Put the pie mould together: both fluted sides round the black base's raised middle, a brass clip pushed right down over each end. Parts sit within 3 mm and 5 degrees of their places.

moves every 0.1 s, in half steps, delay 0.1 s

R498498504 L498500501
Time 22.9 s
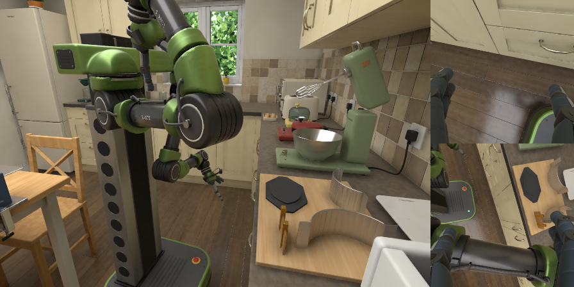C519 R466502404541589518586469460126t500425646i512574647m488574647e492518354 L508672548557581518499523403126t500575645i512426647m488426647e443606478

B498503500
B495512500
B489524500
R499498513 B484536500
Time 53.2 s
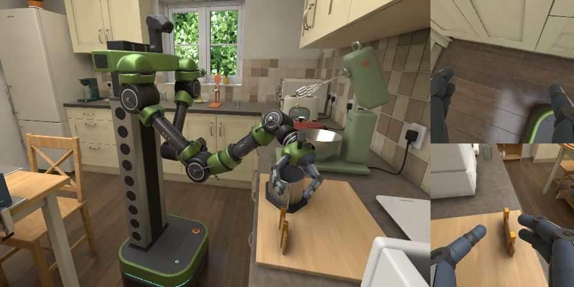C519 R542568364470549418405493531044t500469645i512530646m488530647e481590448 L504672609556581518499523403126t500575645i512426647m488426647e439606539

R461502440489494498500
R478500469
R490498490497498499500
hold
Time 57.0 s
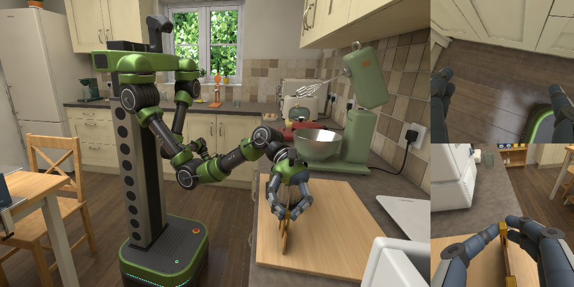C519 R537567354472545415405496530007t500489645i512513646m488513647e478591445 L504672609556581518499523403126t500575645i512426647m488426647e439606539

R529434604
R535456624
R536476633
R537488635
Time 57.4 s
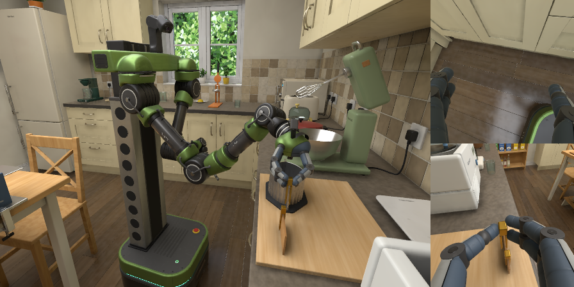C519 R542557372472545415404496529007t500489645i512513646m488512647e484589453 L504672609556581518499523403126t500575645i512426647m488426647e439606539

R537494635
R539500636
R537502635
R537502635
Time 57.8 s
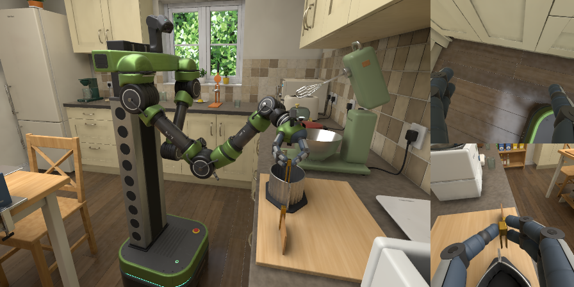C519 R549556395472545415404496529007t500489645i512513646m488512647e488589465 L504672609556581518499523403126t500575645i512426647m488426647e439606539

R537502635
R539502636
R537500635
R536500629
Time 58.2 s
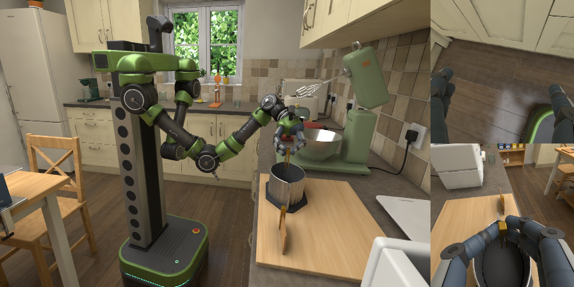C519 R556557418472545415405496529007t500489645i512513646m488512647e491588477 L504672609556581518499523403126t500575645i512426647m488426647e439606539

R530500606
R521500580
R512500545
hold
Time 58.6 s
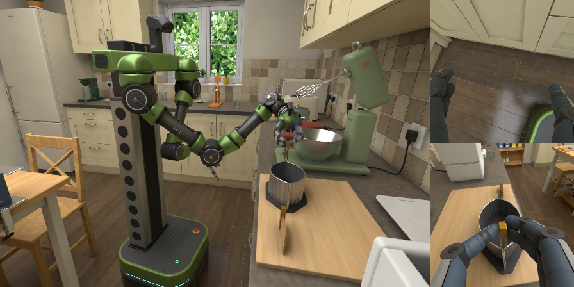C519 R561557436472545415405496530007t500489645i512513646m488512647e493585485 L504672609556581518499523403126t500575645i512426647m488426647e439606539

R499500506
hold
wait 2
R497498499
R496498498
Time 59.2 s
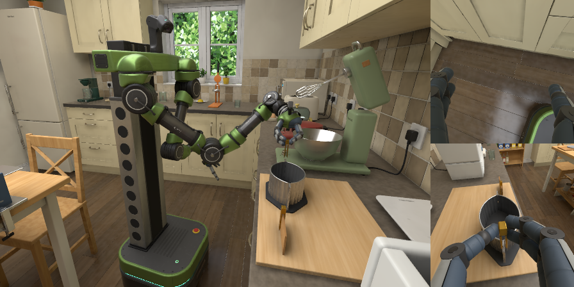C519 R562557437472545415405496530007t500489645i512513646m488512647e493585485 L504672609556581518499523403126t500575645i512426647m488426647e439606539

hold
hold
hold
R500504500503500501500
R502508499503498501500
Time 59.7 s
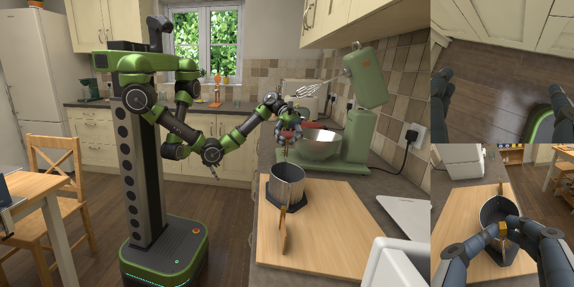C519 R562557437472545415405496530007t500489645i512513646m488512647e493585485 L504672609556581518499523403126t500575645i512426647m488426647e439606539

R502514499503498501500
R500522500
R497532499
R497542499
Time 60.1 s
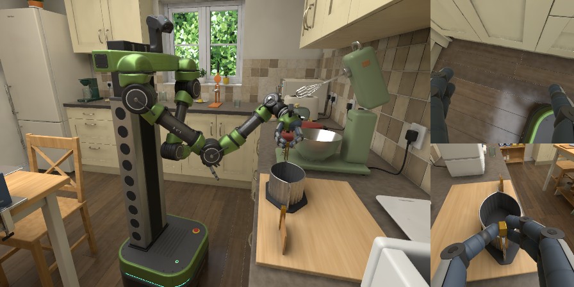C519 R562561437472546416404495529007t500489645i512513646m488512647e492586485 L504672609556581518499523403126t500575645i512426647m488426647e439606539

R497548499
R496550501
R496544501
R496536501
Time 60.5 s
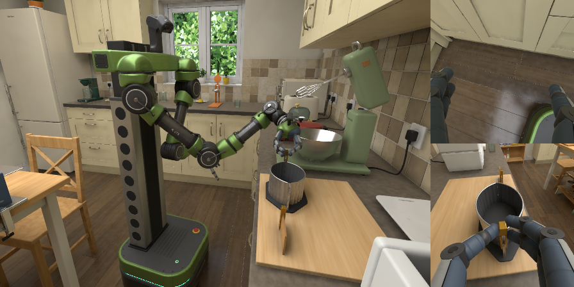C519 R562569437472546416404495529007t500489645i512513646m488512647e489590485 L504672609556581518499523403126t500575645i512426647m488426647e439606539

R497522502
R498512501
hold
R497502499
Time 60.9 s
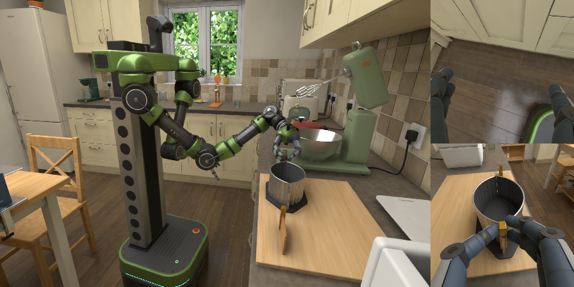C519 R562572437473546416404495529007t500489645i512513646m488512647e487592485 L504672609556581518499523403126t500575645i512426647m488426647e439606539

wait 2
Rt500505498i500497499m500495498
R497500499t500499500i500499500m500499500
R497498499t500498500i500501500m500502500
Rt500497500i500503500m500503500
Rt500497500i500504500m500504500
Rt500492500i500508500m500508500
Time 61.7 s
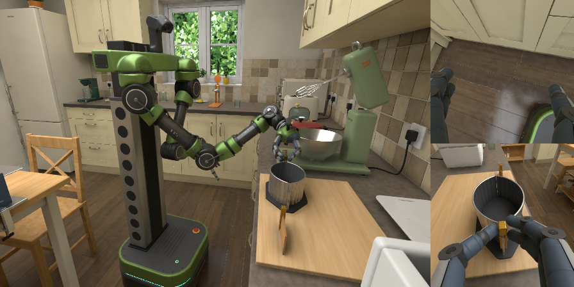C519 R562572437473546416404495529013t500485646i512515646m488515647e487592485 L504672609556581518499523403126t500575645i512426647m488426647e439606539

Rt500484500i500516500m500515500
Ri500513500
R498492501
R498476501
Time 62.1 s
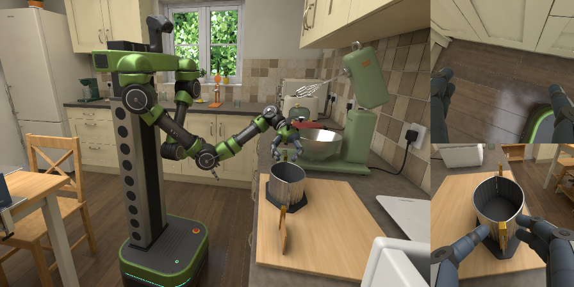C519 R562572437473546416404495529041t500470646i512529647m488528647e487592485 L504672609556581518499523403126t500575645i512426647m488426647e439606539

R490458490
R472442466
R453440435502500499500
R447456406
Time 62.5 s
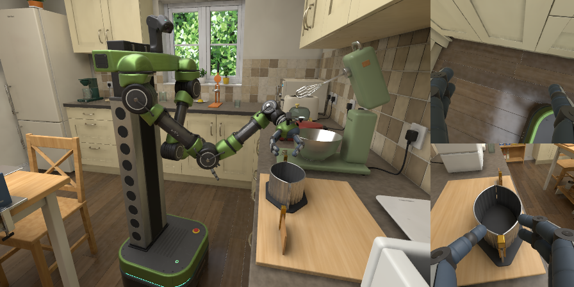C519 R558564432473547416404495528044t500469646i512530647m488530647e489590482 L504672609556581518499523403126t500575645i512426647m488426647e439606539

R450476386
R458496376
R463506373
R467514372
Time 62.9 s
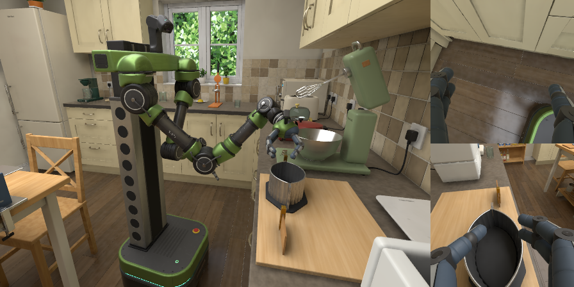C519 R551562411473547416404495529044t500469646i512530647m488530647e486593472 L504672609556581518499523403126t500575645i512426647m488426647e439606539

R470518372500500500500
R470520372
R470522372502500499500
R467520375
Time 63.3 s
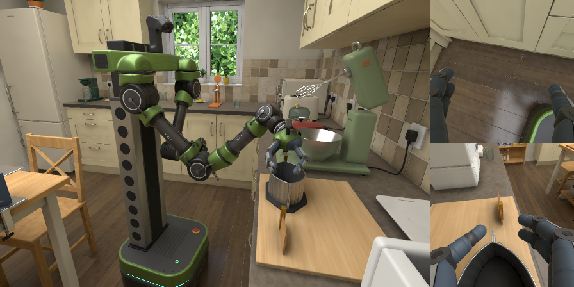C519 R546565389472548417404495529044t500469646i512530647m488530647e482594461 L504672609556581518499523403126t500575645i512426647m488426647e439606539

R467514386
R472508410500498500500
R479504439500498500500
R487500467
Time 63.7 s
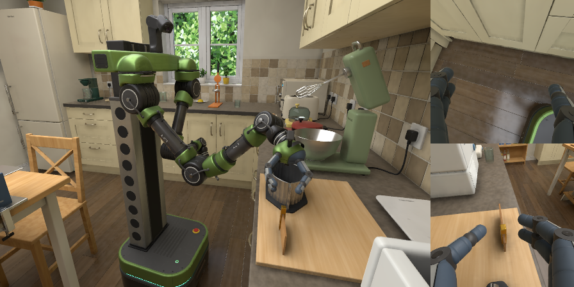C519 R541568372473548417404495529044t500469646i512530647m488530647e479594453 L504672609556581518499523403126t500575645i512426647m488426647e439606539

hold
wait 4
R498498504
hold
hold
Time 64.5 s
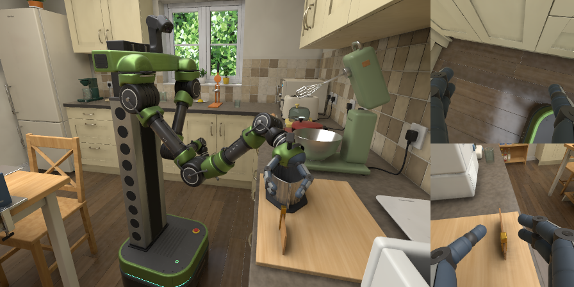C519 R541568370473548417404495528044t500469646i512530647m488530647e478594452 L504672609556581518499523403126t500575645i512426647m488426647e439606539

R499498503
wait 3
R496512498t500505500i500495500m500494500
R495526493500502500500
R495540489t500505500i500495500
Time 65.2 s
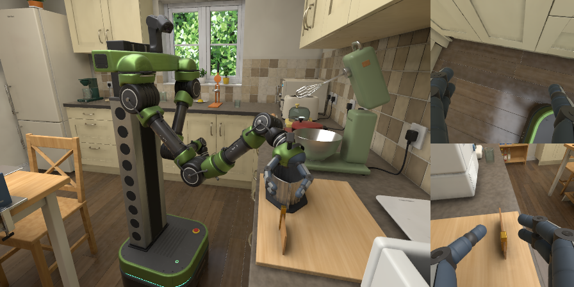C519 R541569370473548417404495528040t500471646i512528647m488527647e478595452 L504672609556581518499523403126t500575645i512426647m488426647e439606539

R495544489t500505500i500495500m500494500
R497544492t500505500i500495500m500494500
R497538495t500505500i500495500m500494500
R497524499t500506500i500495500m500494500
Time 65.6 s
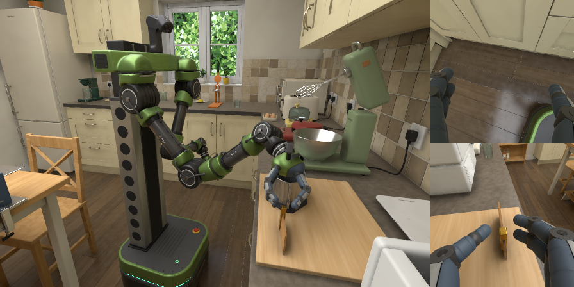C519 R540577368472548417404495529027t500477646i512522647m488521647e475597453 L504672609556581518499523403126t500575645i512426647m488426647e439606539

R498514501t500505500i500495500m500494500
Rt500505500i500495500m500494500
Rt500505500i500495500m500494500
Rt500505500i500495500m500494500
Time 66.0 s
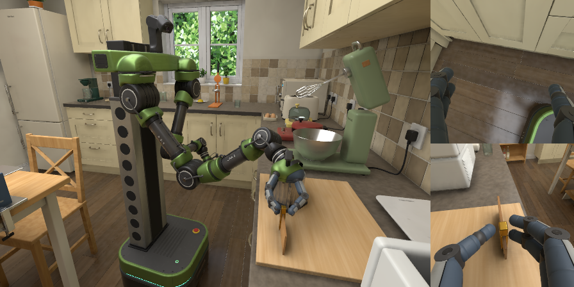C519 R540579368472548417404495529015t500483646i512517647m488514647e474598453 L504672609556581518499523403126t500575645i512426647m488426647e439606539

R498498501t500505500i500495500m500499499
Rt500506500i500495500
Rt500501500i500499500m500496499
R498498501500502500500t500504498i500497499m500492498
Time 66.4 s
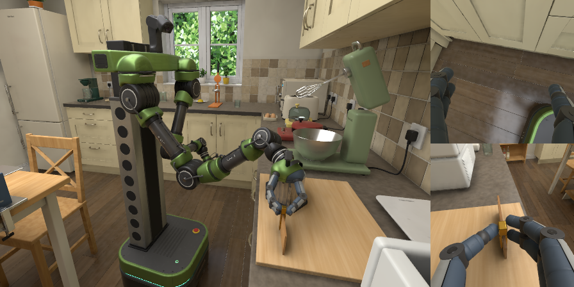C519 R540579368472548417404495529009t500488646i512513647m488514647e474598453 L504672609556581518499523403126t500575645i512426647m488426647e439606539

Rt500507496i500494497m500489497
Rt500510495i500492496m500489496
hold
hold
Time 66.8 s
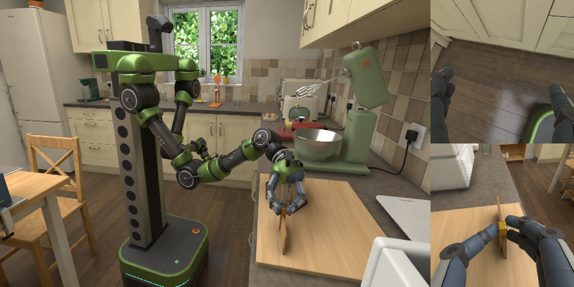C519 R540579368471548417405495530007t500488645i512512646m488512647e474598453 L504672609556581518499523403126t500575645i512426647m488426647e439606539

R499482503
R499462503
R498430501
R502406506
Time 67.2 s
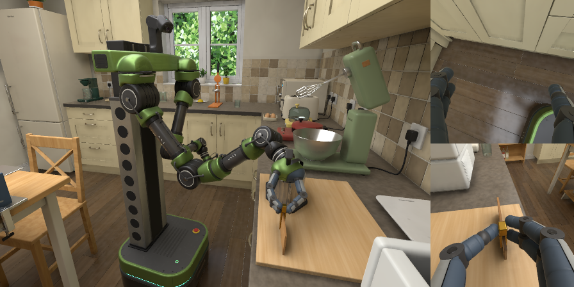C519 R540576368471548417405495530007t500488645i512512646m488512647e476596452 L504672609556581518499523403126t500575645i512426647m488426647e439606539

R513396530
R529402560
R542428588
R549456602
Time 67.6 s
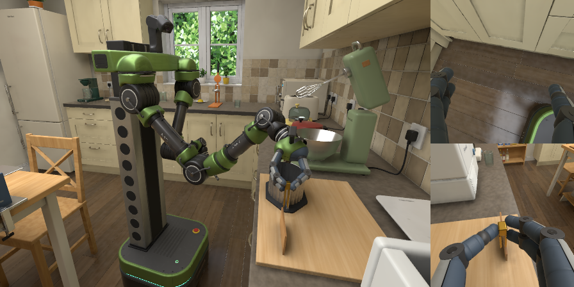C519 R543560374472548417405495530007t500488645i512512646m488512647e485588453 L504672609556581518499523403126t500575645i512426647m488426647e439606539

R545484593
R535498571
R518504541
R508502519
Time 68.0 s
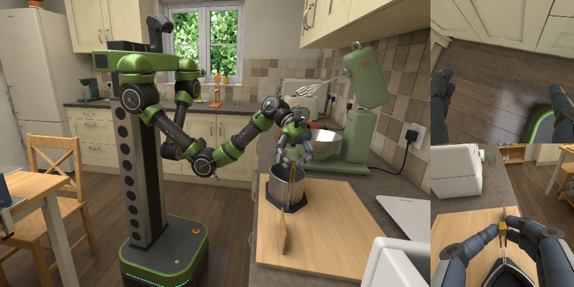C519 R551557389472548417405495530007t500488645i512512646m488512647e489587460 L504672609556581518499523403126t500575645i512426647m488426647e439606539

hold
hold
hold
R497498502
R496500501503498501500
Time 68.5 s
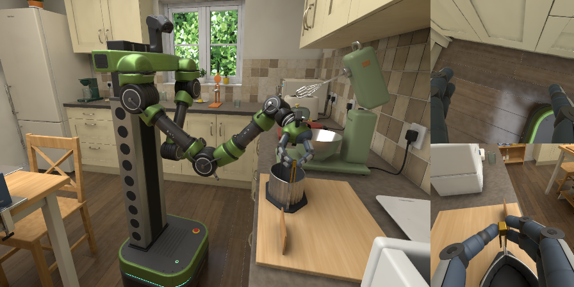C519 R551557390471548417405495530007t500488645i512512646m488512647e489587460 L504672609556581518499523403126t500575645i512426647m488426647e439606539

R494504502
R493508500503500501500
R496514501503500501500
R497520499
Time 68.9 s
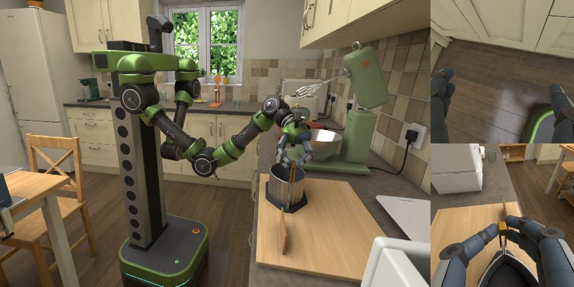C519 R551559390472550418405494529007t500488645i512512646m488512647e488587460 L504672609556581518499523403126t500575645i512426647m488426647e439606539

R498530501
R498538501
R498546501
R498548501
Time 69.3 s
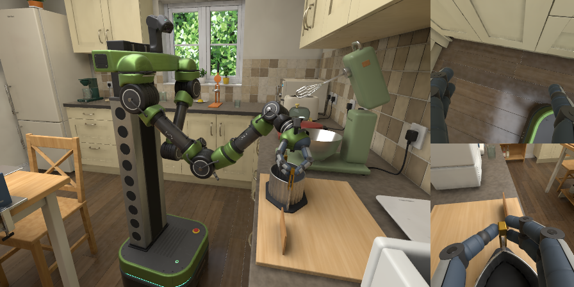C519 R551565390472550418405494529007t500488645i512512646m488512647e486590460 L504672609556581518499523403126t500575645i512426647m488426647e439606539

R498544501
R498534501
R501524502
R501512502
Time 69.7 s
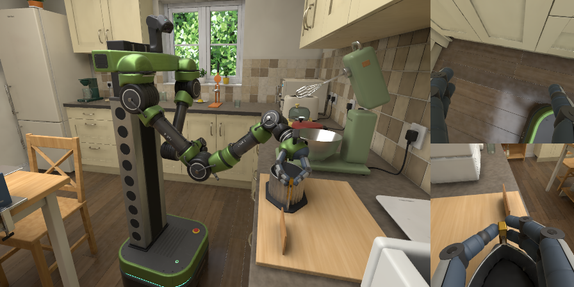C519 R551572390472550418405494529007t500488645i512512646m488512647e483593461 L504672609556581518499523403126t500575645i512426647m488426647e439606539

hold
R498500501
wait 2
R498498501t500505498i500497499m500495498
R498496501t500500501i500499500m500500501
Rt500498500i500501500m500502500
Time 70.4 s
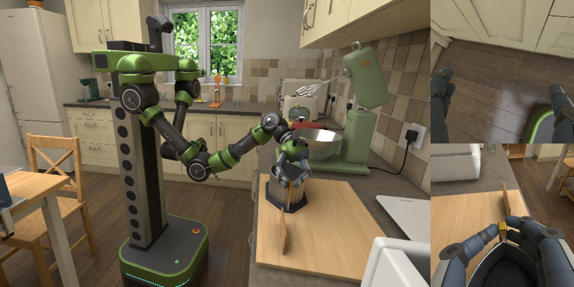C519 R551572390472550418405494529008t500487645i512513646m488512647e483593461 L504672609556581518499523403126t500575645i512426647m488426647e439606539

Rt500497500i500503500m500503500
Rt500496499i500504500m500504499
Rt500492500i500508500m500509499
Rt500485500i500516500m500516499
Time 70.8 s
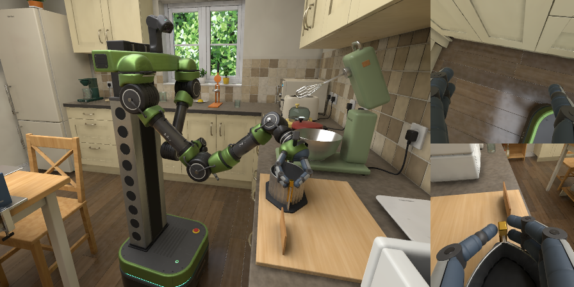C519 R551572390472550418405494529017t500483645i512517646m488516647e483593461 L504672609556581518499523403126t500575645i512426647m488426647e439606539

Rt500480500i500520500m500520499
R498488501i500515500m500515500
R497468502
R501444516
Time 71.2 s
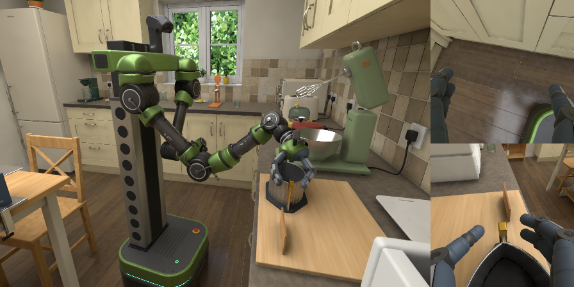C519 R551571390472550418405494529054t500464645i512535646m488535647e484593461 L504672609556581518499523403126t500575645i512426647m488426647e439606539

R512422542
R524418576
R533428604
R535448610
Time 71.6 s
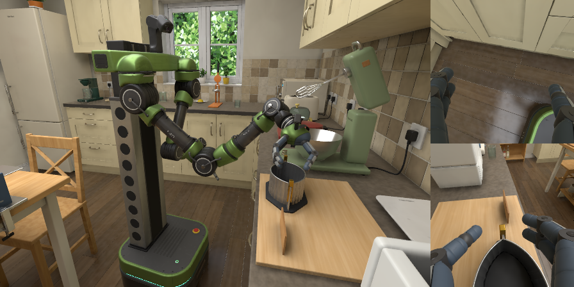C519 R554558400472550418404494529056t500463645i512536646m488535647e491586465 L504672609556581518499523403126t500575645i512426647m488426647e439606539

R531466593
R521480566
R510490535
R503496515
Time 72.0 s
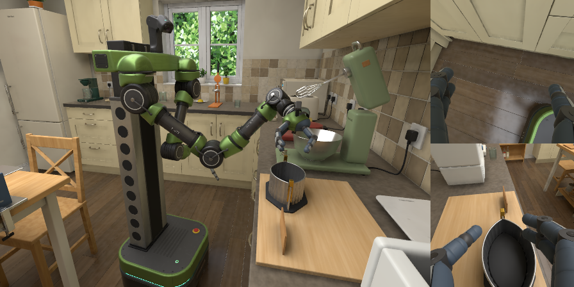C519 R559554413472550418404494529056t500463645i512536646m488535647e495583472 L504672609556581518499523403126t500575645i512426647m488426647e439606539

hold
hold
hold
hold
